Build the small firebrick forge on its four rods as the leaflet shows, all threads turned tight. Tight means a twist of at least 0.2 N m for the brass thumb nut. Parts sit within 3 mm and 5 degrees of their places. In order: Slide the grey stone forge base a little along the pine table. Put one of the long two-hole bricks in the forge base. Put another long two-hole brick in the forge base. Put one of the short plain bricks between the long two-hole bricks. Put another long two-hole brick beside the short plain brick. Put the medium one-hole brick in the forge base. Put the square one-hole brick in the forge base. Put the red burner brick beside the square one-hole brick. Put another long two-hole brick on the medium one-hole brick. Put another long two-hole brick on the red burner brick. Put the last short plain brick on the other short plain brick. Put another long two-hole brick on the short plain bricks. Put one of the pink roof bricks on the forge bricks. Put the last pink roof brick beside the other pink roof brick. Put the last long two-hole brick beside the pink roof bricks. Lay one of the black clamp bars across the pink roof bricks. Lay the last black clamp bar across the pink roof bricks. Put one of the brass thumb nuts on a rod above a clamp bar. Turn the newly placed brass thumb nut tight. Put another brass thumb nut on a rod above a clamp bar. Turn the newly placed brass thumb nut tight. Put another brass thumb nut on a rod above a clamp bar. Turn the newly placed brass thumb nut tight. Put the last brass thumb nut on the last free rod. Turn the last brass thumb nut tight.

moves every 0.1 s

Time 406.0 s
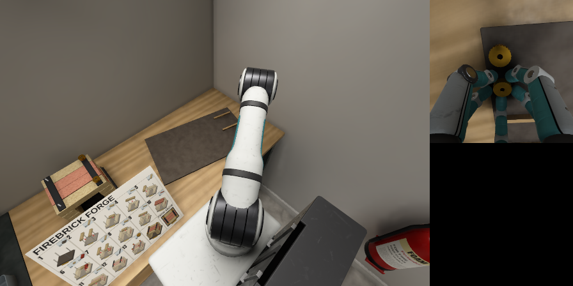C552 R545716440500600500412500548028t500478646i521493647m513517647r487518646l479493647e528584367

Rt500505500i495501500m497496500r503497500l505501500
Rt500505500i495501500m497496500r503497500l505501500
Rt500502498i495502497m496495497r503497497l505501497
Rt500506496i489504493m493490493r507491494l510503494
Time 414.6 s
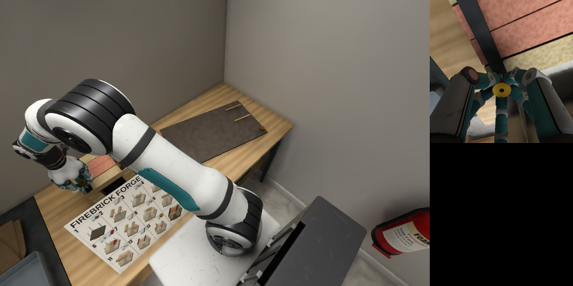C552 R368672336500600500585500448020t500482645i518494646m511515646r489515645l483495646e450555308

hold
hold
R501501500
R501504500
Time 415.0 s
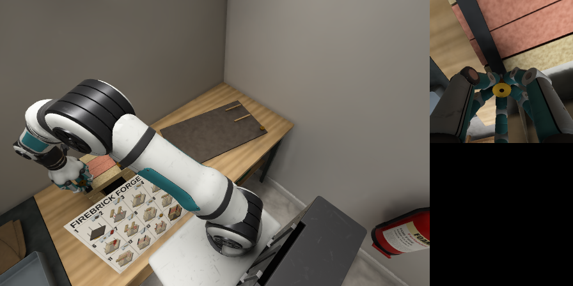C552 R368673336500600500585500448020t500482645i518494646m511515646r489515645l483495646e450555308

R501506500
R501505500
R501502500
hold
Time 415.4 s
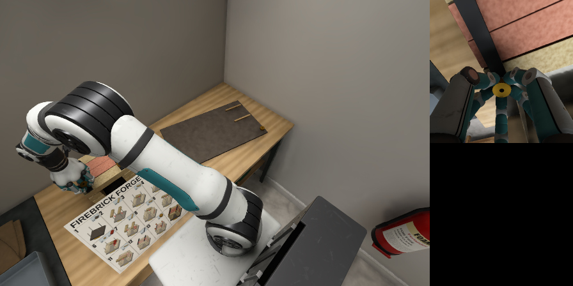C552 R368675336500600500585500448020t500482645i518494646m511515646r489515645l483495646e449556309

hold
R502501500
R501504500
R501505500
R502505500
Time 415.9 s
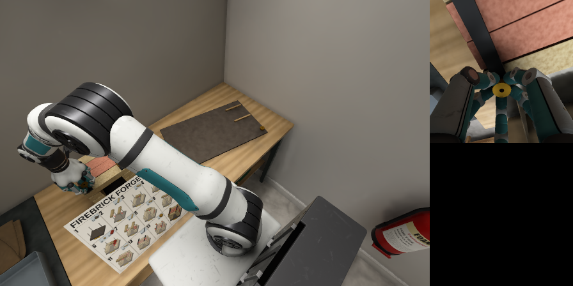C552 R368677336500600500585500448020t500482645i518494646m511515646r489515645l483495646e448557309

hold
R502500500
hold
hold
R502500500500522500500
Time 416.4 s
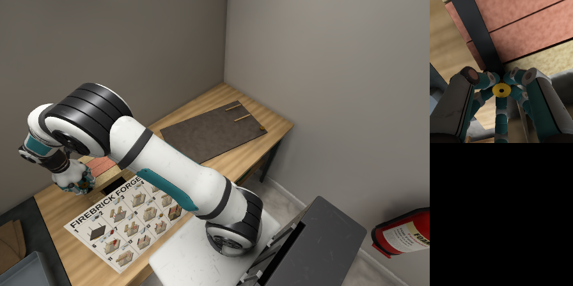C552 R368678336500600500585500448020t500482645i518494646m511515646r489515645l483495646e448557309

R502500500500544500500
R502500500500554500500
R502500500500555500500
R502500500500555500500
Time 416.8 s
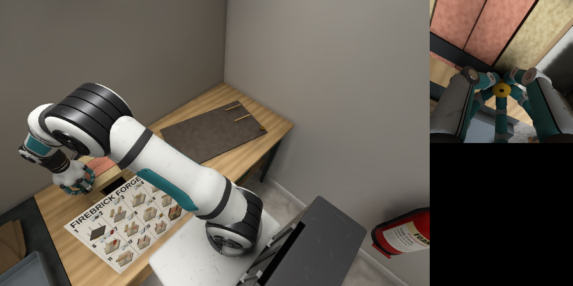C552 R368678336500600500531500405020t500482645i518494646m511514646r489515645l483495646e448557309

R502500500500555500500
R502500500500555500500
R502500500500555500500
R502500500500555500500
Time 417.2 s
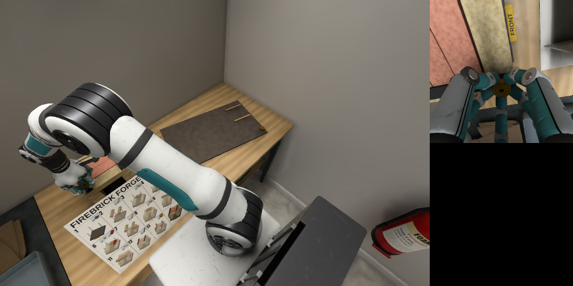C552 R368678336500600500454500411020t500482645i518494646m511514646r489515645l483495646e448557309

R502500499500555500500
R502500499500554500500
R502500500500554500500
R502500500500555500500
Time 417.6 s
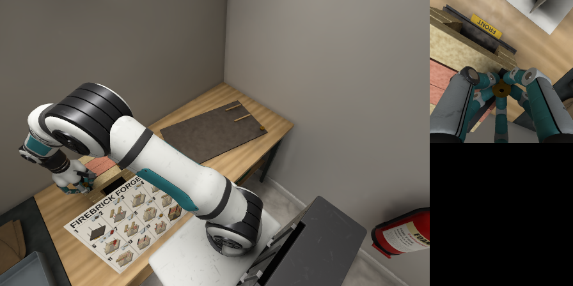C552 R368678336500600500404500471020t500482645i518494646m511514646r489515645l483495646e448557309

R502500500500555500500
R501500499500554500500t499509495i487509492m489486490r510489492
R501500499500554500500
R501500500500554500500
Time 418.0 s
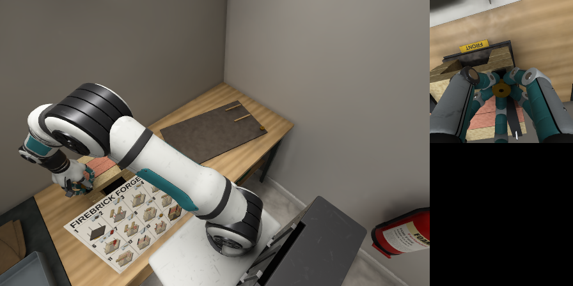C552 R368678336500600500413500549020t500482645i518494646m510515646r489515645l483495646e447557309

R501500500500554500500
R501500500500554500500
R502500500500554500500
R502500500500554500500
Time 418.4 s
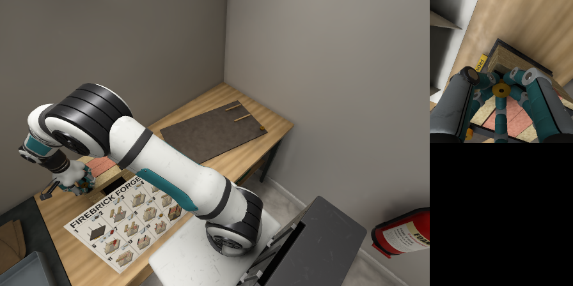C552 R368678336500600500474500597020t500482645i518494646m510515646r489515645l483495646e447557309

R501500500501554500500
R501500500501554500500
R502500500500554501500
R502500500500554501500
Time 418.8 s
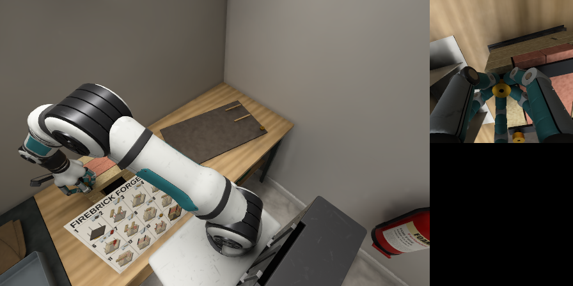C552 R368678336500600500551500586020t500482645i518494646m510515646r489515645l483495646e448557309

R502500500500554500500
R502500500500554500500
R502500500500555500500
R502500500500554500500
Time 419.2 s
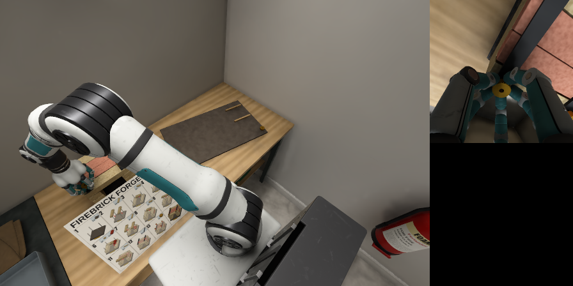C552 R368678336500600500594500534020t500482645i518494646m510515646r489515645l483495646e448557309

R502500500500540500500
R502500500500519500500
hold
hold
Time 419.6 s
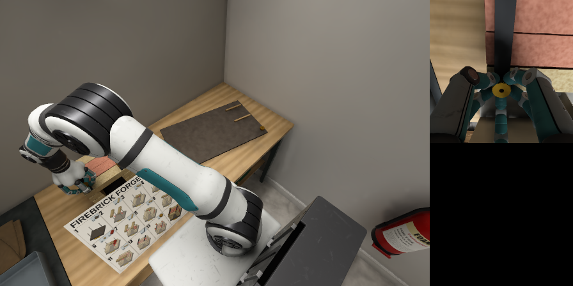C552 R368678336500600500599500487020t500482645i518494646m510515646r489515645l483495646e448557309

Rt499506496i491506494m493490493r508493494l508502496
Rt500502499i497502499m498497498r503498499l502501499
Rt500499500i501500500m500501500r499500500l499500500
R502500500500499500500
R502501500500498500500t500499500i501500500m500501500r500501500l499500500
R502501500500494500500i501500500m501501500r500501500l499500500
R502500500500476500500t500497500i503499500m502503500r499503500l497499500
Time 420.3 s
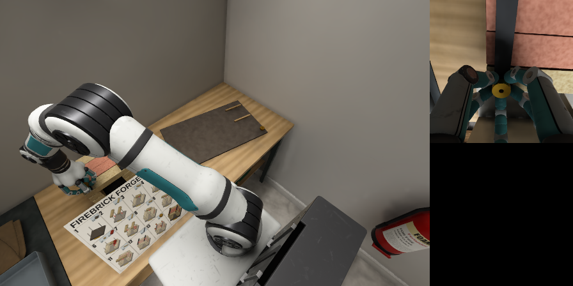C552 R368678336500600500600500491025t500480646i520493646m511517646r487516646l481494646e448557309

R501499500500457500500t500496500i504499500r498504500l496499500
R501498500500448500500t500496500m502502500r498503500l497499500
R501498500500446500500t500498500m502502500l497499500
R501498500500446500500r499501500
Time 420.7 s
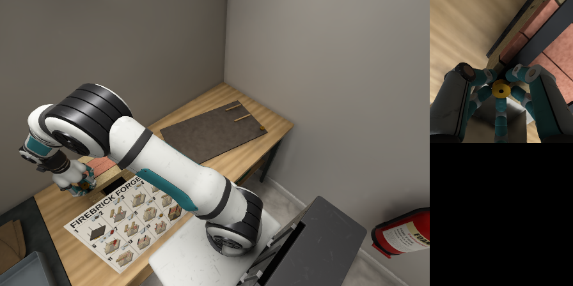C552 R368678336500600500582500557032t500475646i523492646m513519646r485519646l477493646e447557309

R502498500500446500500t500499500i501500500m502502500l498499500
R502498500499446500500t500499501r500501501
R501499500499446500500m501501501
R501499500500447500500
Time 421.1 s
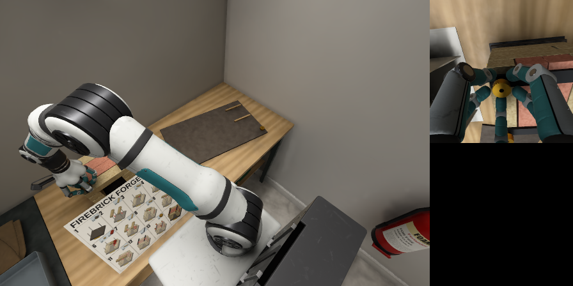C552 R368678336501600500526500596035t500475646i524492646m515521646r485520646l476492646e447557309

R501499500500447501500
R502498500499446500500
R502499500500446500500
R501499500500446500500
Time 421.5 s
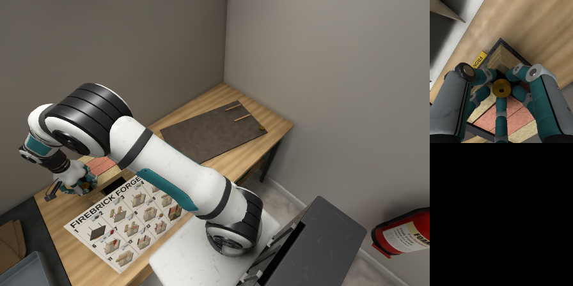C552 R368678336500600500450500587035t500474647i524492646m515521647r485521647l476492646e448557309

R501498500500446500500
R502498500500446500500
R502499500500446500500
R502499500500447500500
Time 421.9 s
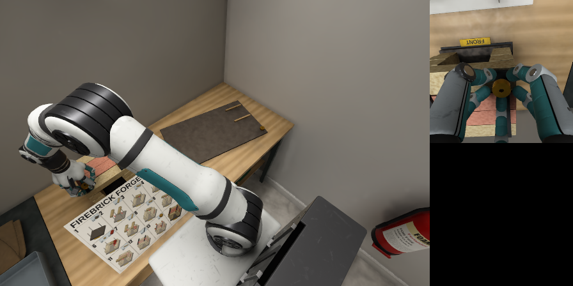C552 R368678336500600500401500515035t500474647i524492646m515521647r485521647l476492646e448557309

R501499500500447500500
R501498500499446500500
R501499500499446500500
R502499500500446500500
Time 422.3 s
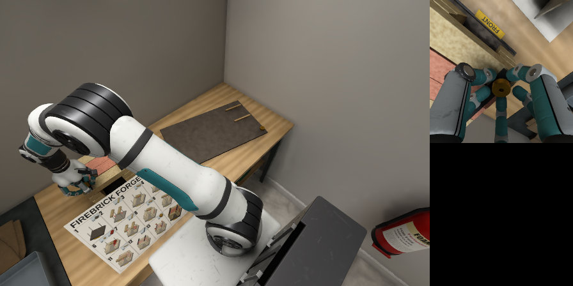C552 R368678336500600500420500440035t500474647i524492646m515521647r485521647l476492646e448557309

R502499500500446500500
R501498500500446500500
R501498500500447500500
R502498500500447500500
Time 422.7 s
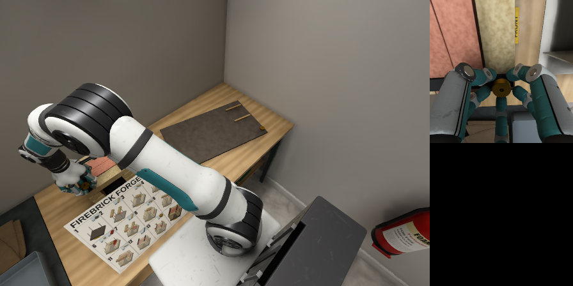C552 R368678336501600500486500401035t500474647i524492646m515521647r485521647l476492646e448557309

R502499500500446501500
R502499500500446501500
R501498500500446500500
R501498500500446500500
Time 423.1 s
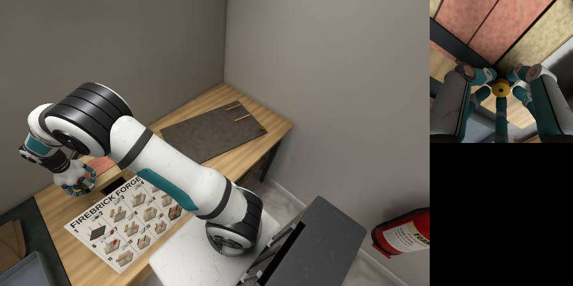C552 R368678336500600500553500415035t500474647i524492646m515521647r485521647l476492646e448557309

R501499499500460500500
R502499500500482500500
R502499500
hold
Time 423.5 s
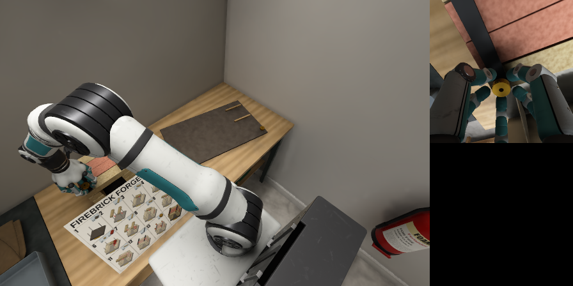C552 R368677336500600500585500447035t500474647i524492646m515521647r485521647l476492646e448557309

R501499500500500500500m499499500r501499500
Rt500504500i497501500m497496500r503496500l503501500
Rt500505500i496501501m497495500r503495500l506502501
Rt500505500i496501501m497495500r503495500l504501501
Rt500505500i495501500m496495500r503495500l505501500
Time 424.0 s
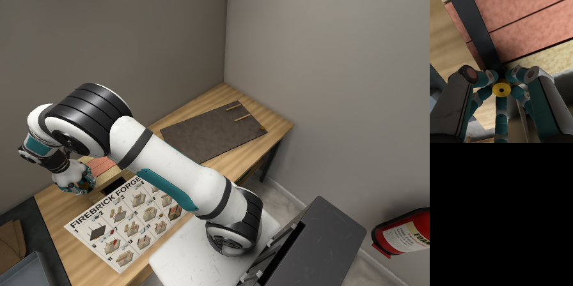C552 R368678336500600500585500448026t500479647i521493647m513517647r488516647l479493647e448557309

R502499500500501500500t500501500i497501499m498498499r502498499l502501499
R502499500500503500500t500504497i493502496m495494496r505494496l507502496
R502499500500516500500t500509495i488504493m492489492r508489492l512504493
R501499500500536501500t500512493i485505491m490486490r510487490l515505491
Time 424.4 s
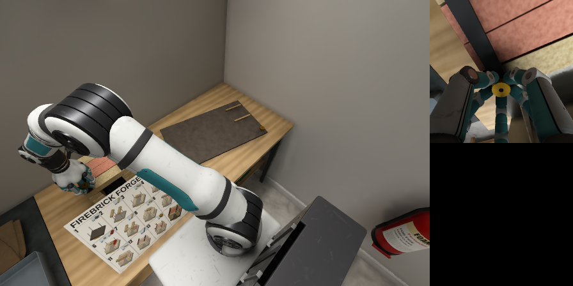C552 R368678336501600500580500439022t500480646i518494646m511515646r489515646l482494646e448557309

R501498500500549501500t500511494i486505492m490487491l514505492
R501497500500553500500
R502497500500554500500r508488492
R502498500500554500500
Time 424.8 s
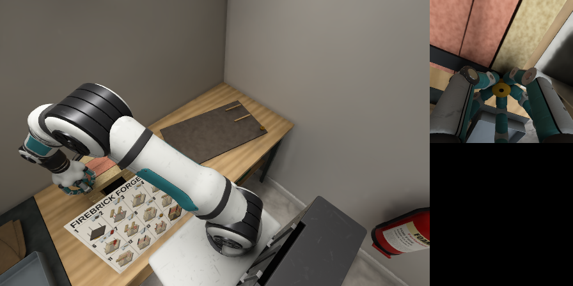C552 R368678336500600500527500404021t500481646i517494646m511515646r490514646l483494645e448557309

R502498500500554500500
R502497500500554500500
R502498500501554500500
R502498500501554500500
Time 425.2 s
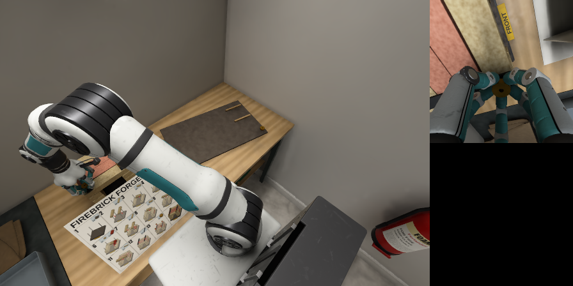C552 R368678336500600500441500419021t500481646i517494645m511515646r490514646l483494645e448557309

R502497500500554500500
R502497500500554500500
R502498500500554500500
R502498500500554500500
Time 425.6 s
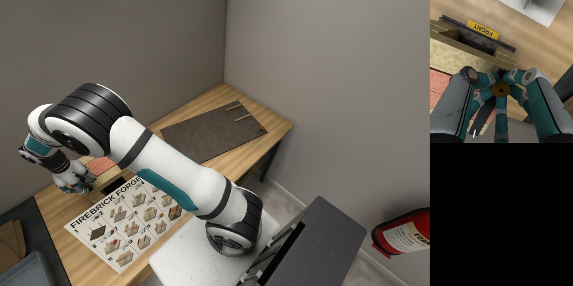C552 R368678336500600500401500485021t500481646i517494645m511515646r490514646l483494645e448557309

R502497500500554500500
R502498500500554500500
R502498500501553500500
R502497499501553500500
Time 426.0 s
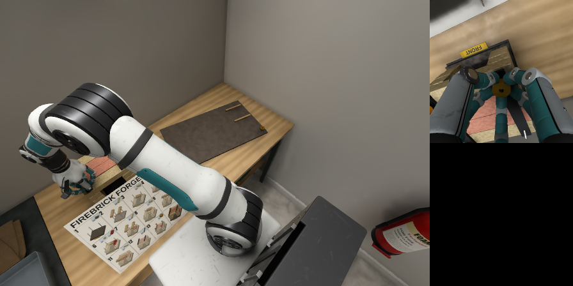C552 R368678336500600500420500560021t500481646i517494645m511515646r490514646l483494645e448557309

R502498499500554500500i487504493m491487491r507487492l513504493
R502498500500554501500
R502497500500554500500
R502497499500554500500
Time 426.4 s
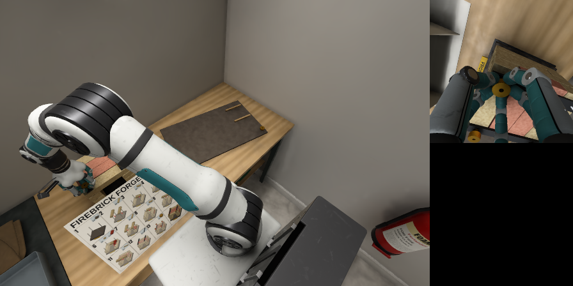C552 R368678336500600500486500599021t500481646i517494646m511515646r489514646l483494645e448557309

R501498499500554500500
R501498499500554500500
R501497500500554500500
R501498500500554500500
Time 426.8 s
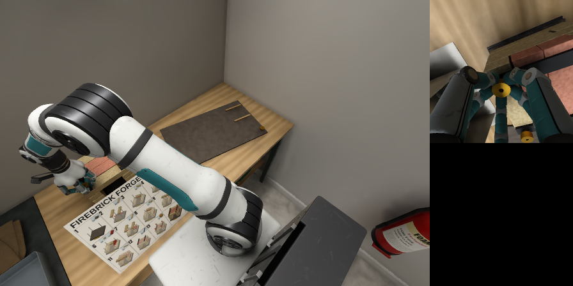C552 R368678336500600500561500579021t500481646i517494646m511515646r489514646l483494645e448557309

R501498500501554500500
R501497500501554500500
R501497500500554501500
R501498500500547501500
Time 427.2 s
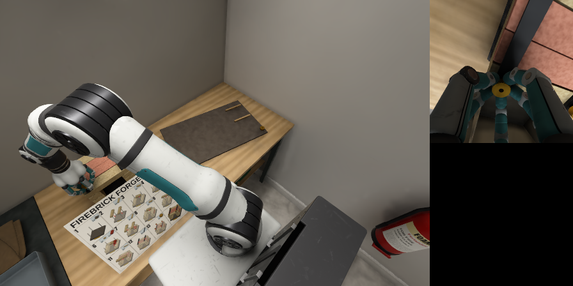C552 R368678336500600500599500512021t500481646i517494646m511515646r489514646l483494645e448557309

R501497500500527500500
R501497500500509500500
hold
Rl512506493
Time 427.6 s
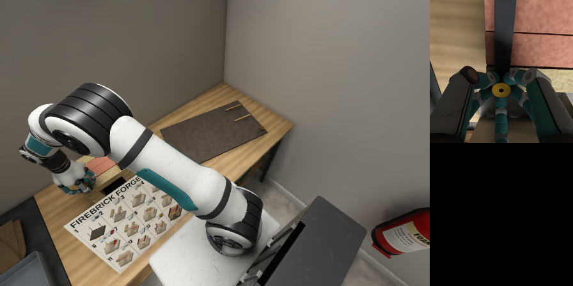C552 R368678336500600500599500488021t500481646i517494646m511515646r489514646l483494646e448557309

Rt500507497i491503496m494491495r505491495l508504496
Rt500502499i498501499m499498499r501498499l502501499
Rt500499500i501500500m500501500r500501500l500499500
Rl500499500
R502498500500499500500t500499499m500500499r500500499l499500499
R502499500500498500500i501499499m500500499r499500499l499500499
R502499500500492500500t500496499i503498499m502502499r498502499l496499499
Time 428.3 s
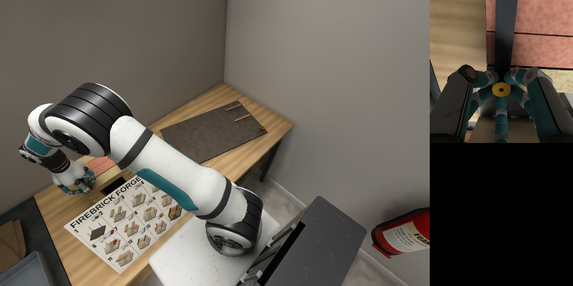C552 R368678336500600500599500489025t500479645i519494646m512517646r488516646l481493646e448557309

R502499500500473500500t500496501i504498500m503503500r497503500
R502499500500455500500t500497500l497499500
R502499499500447500500t500498501i503499501r498503501l498500501
R501499499500446500500l498500502
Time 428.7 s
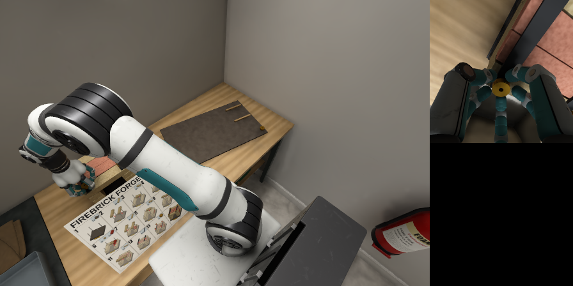C552 R368678336500600500590500543033t500475646i523492646m515520646r485519646l477492645e448557309

R501499500500446500500m501501500l498500501
R502499500500446500500
R502499500499446500500r500501500
R501499500499447500500t500499500
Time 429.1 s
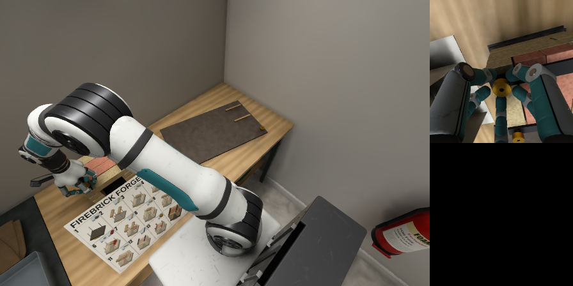C552 R368678336500600500532500595035t500475646i524492646m515521646r485520647l476492646e448557309

R501499501500447500500i501500500
R502499500500446500500
R502498500500446500500
R502498500500446500500
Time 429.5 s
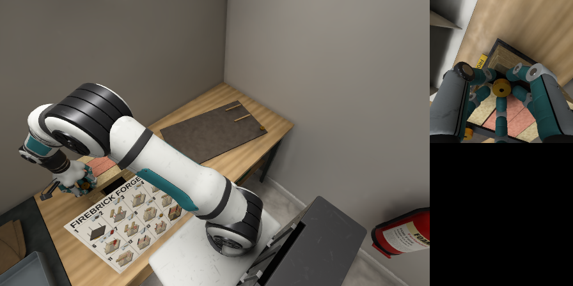C552 R368678336500600500464500593036t500474646i524492646m516521646r485521647l476492646e448557309

R501499500500446500500
R501499500499446500500
R501499500499446500500
R502499500500447500500
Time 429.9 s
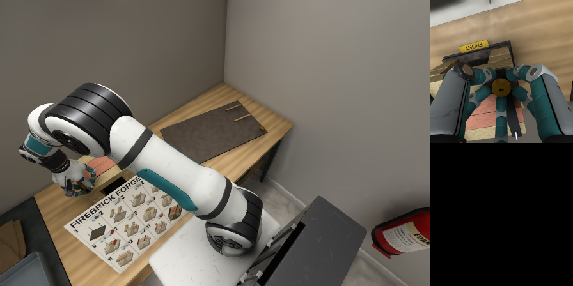C552 R368678336500600500405500530036t500474646i525492646m516521646r485521647l476492646e448557309

R502499500500447500500
R501499500500446500500
R501499500500446500500
R502499500500446500500
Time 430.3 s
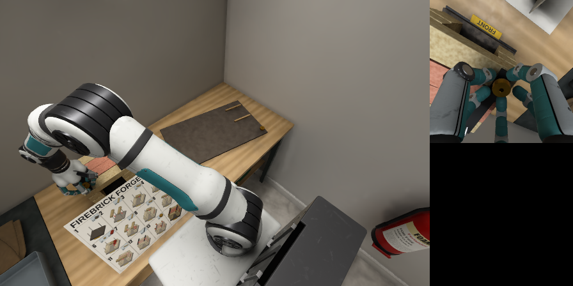C552 R368678336500600500411500454036t500474646i525492646m516521646r485521647l476492646e448557309

R502498500500446500500
R501498500500446500500
R501499500500446500500
R502499500499447500500
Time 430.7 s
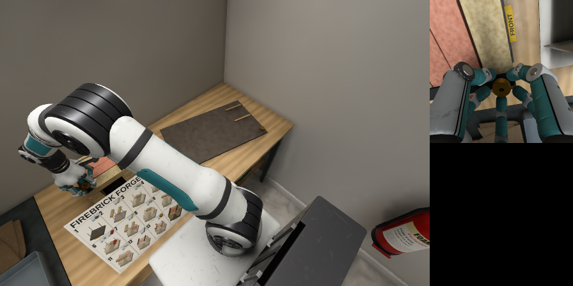C552 R368678336500600500462501408036t500474646i525492646m516521646r485521647l476492646e448557309

R502499500499447500500
R501499500500446501500
R501499499500446501500
R502498499500446500500
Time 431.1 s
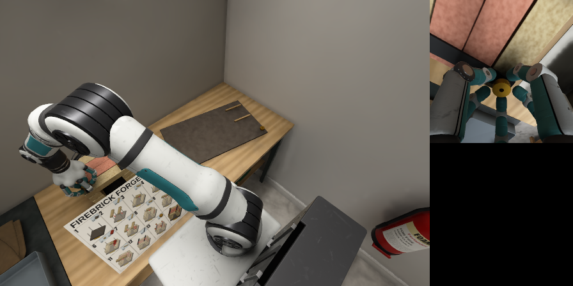C552 R368678336500600500548500412036t500474646i525492646m516521646r485521647l476492646e448557309

R502499500500448500500
R501499500500464500500
R502499500500485500500
hold
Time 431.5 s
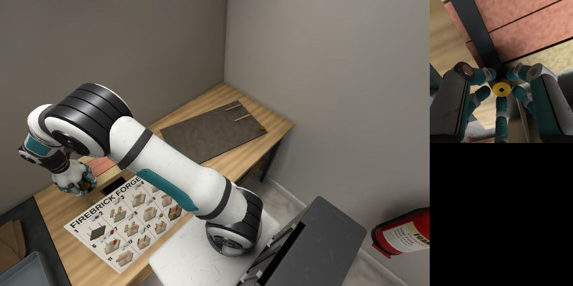C552 R368678336500600500585500448036t500474646i525492646m516521646r485521647l476492646e448557309

hold
Rm499500500r500499500
Rt500504500i497501500m497497500r502496500l504501500
R501499500t500507500i494502500m495494500r503496500
R501499500500501500500t500507500i492503500m497496500r503496500l504501500
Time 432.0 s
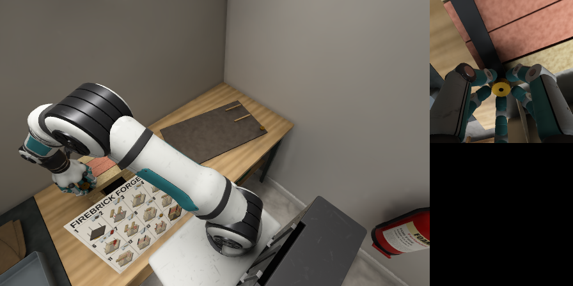C552 R368678336500600500585500448030t500477646i522493646m513519647r486518647l478493646e448557309

R501499500500502500500i496501500m497496500r503496500l504502500
R501499500500505500500t500504500m498497500r503496500l504502500
R502499500500523500500t500499500i501500500l504502500
R502499500500542500500t500503499i495502498m497496498r503496498l503501498
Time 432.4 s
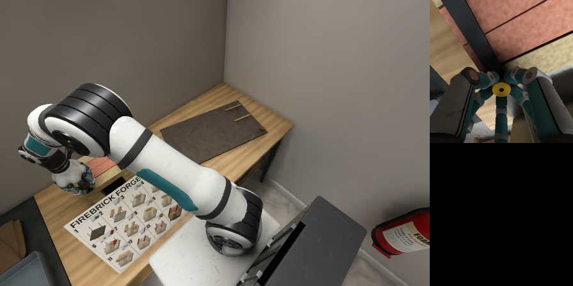C552 R368678336501600500576500435023t500481647i520493647m512515647r489516647l481494647e448557309

R502499500500552501500t500507496i488504494m493492494r506491494l509502495
R501499500500554501500t500512493i483506490m490488490r509487490l515504490
R501499500500554500500m490488491l515503491
R501498500500554500500t500511494
